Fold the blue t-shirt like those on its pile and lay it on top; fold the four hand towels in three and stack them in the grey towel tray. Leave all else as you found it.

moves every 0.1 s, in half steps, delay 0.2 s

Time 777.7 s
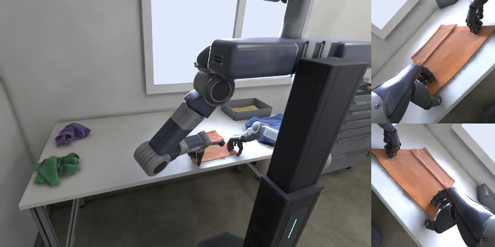C527 R574667493498600503440496580044t515517624i521576625m504576625r488577621l472579610e615605399 L520667472500600505510505401044t515483624i521424625m504423625r488423621l472421609e473599385

R502506500
L502504500
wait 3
Rm499501501 Lm500501500
hold
hold
R500506500t500505500i500496500m500495500r500495500l500496500 Lt501495500i500505500m500505500r500505500l500505500
R498506502 L500504502
R498506502i500496500m500495500r500495500 L500504506m500505500r500505500l500505500
R498506504t500504500i500496500m500495500r500495500l500496500 L500504506t500496500i500504500m500505500r500505500l500505500
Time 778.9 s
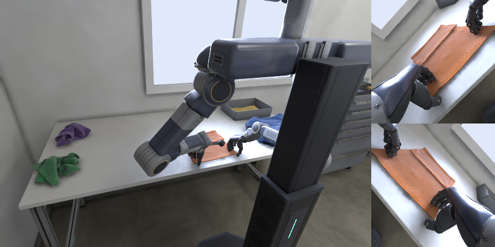C527 R574667494498600504440496580040t515519624i521574625m504574625r488574621l472577610e615606400 L520667472500600505510505401041t515482624i521426625m504426625r488426621l472424609e473599385

R498506504t500504500i500496500m500495500r500495500l500496500 L500504506t500496500i500504500m500505500r500505500l500505500
R498506504t500504500i500496500m500496500r500495500l500496500 L500506506t500496500i500504500m500505500r500505500l500505500
R498506502t500504500i500496500m500496500r500495500l501495500 L500506506t500495500i500504500m500505500r500505500l500505500
R498506502t500505500i500496500m500496500r500495500l501495500 L500506506i500504500m500505500r500505500l500505500
R498508504t500505500i500496500m500496500r500495500l500495500 L500504506t500494500i500504500m500505500r500505500l500505500
